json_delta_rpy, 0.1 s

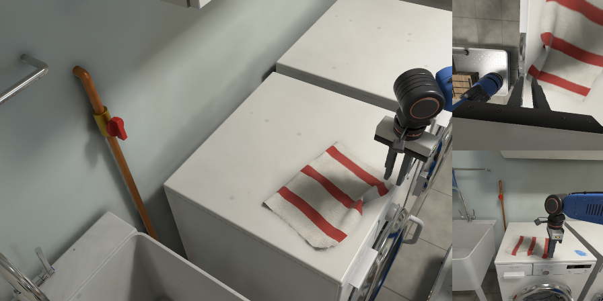R 628 186 45, 0 0 -100, 100 -9 0, 22. Camera 494 956 939, 46 -51 -73, -81 -58 -10

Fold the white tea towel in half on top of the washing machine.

{"arm": {"position": {"x": 0.3, "y": 1.6, "z": 0.4}}}
